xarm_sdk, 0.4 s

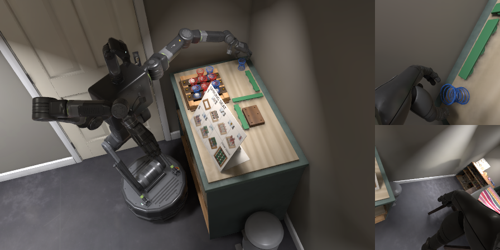R 398 -174 463, 0 0 -100, 100 0 0, 96, tips 15 -12 123, 21 106 124, 4 106 125, -13 107 122, -28 104 102. L 163 891 118, -14 21 -97, -84 -54 0, 61, tips 15 -9 124, 24 -85 126, 6 -85 125, -10 -40 66, -22 -39 60. Base. Camera 1108 -592 1607, -45 42 -79, 75 66 -8
right.set_servo_cartesian([397.6, -174.2, 463.4, -180.0, -0.1, 90.0])
right.set_gripper_position(850)
right.move_thumb(15.0, -12.0, 123.1)
right.move_index(21.1, 105.6, 124.2)
right.move_middle(4.0, 106.3, 125.3)
right.move_ring(-12.5, 106.7, 121.6)
right.move_little(-28.2, 104.4, 102.2)
left.set_servo_cartesian([163.2, 890.8, 118.4, -180.0, 14.5, -57.2])
left.set_gripper_position(540)
left.move_thumb(14.9, -8.9, 124.4)
left.move_index(24.1, -84.8, 125.5)
left.move_middle(6.4, -84.9, 124.9)
left.move_ring(-10.2, -39.9, 66.0)
left.move_little(-21.6, -38.8, 59.6)
base.move(0.0, 0.0, 0.0)

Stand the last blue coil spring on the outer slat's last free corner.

right.set_servo_cartesian([397.3, -174.3, 463.5, -180.0, -0.1, 90.0])
left.set_servo_cartesian([164.3, 889.8, 112.8, -180.0, 14.4, -57.2])
left.set_gripper_position(539)
left.move_thumb(14.8, -9.0, 124.4)
left.move_index(24.1, -84.5, 125.5)
left.move_middle(6.4, -85.1, 124.9)
left.move_ring(-10.2, -39.9, 65.9)
left.move_little(-21.2, -39.3, 59.3)
base.move(-0.1, 0.1, 0.0)
